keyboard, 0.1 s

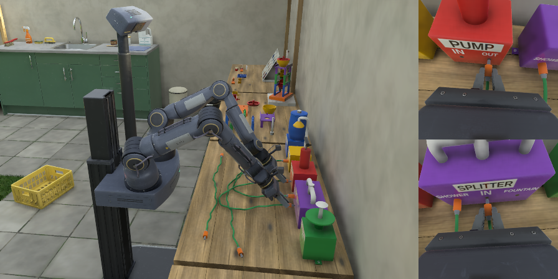R 334 893 1372, 67 74 -8, -12 0 -99, 16. L 362 893 1582, 68 73 -8, -12 0 -99, 16. Base. Camera 944, 0 40 92, 100 0 0

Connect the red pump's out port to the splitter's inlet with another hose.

R> d4 s1 x16 L> d4 x16
